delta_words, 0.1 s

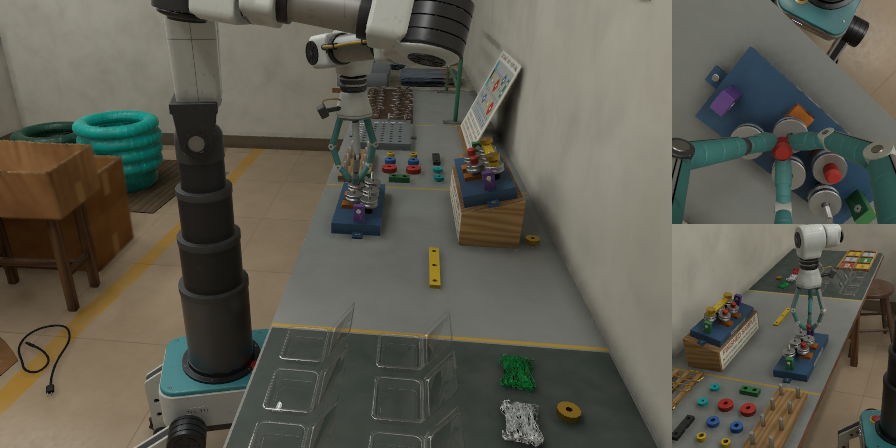R 44 443 1195, 3 100 1, -8 -1 100, 12, tips 0 -13 198, 10 5 199, -12 6 199. Base. Camera 544, 0 42 91, 100 0 0

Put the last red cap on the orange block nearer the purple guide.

R left 3 down 11 away 9 tipaway 0 close 12t500511496i487492495m516490493 B500500500
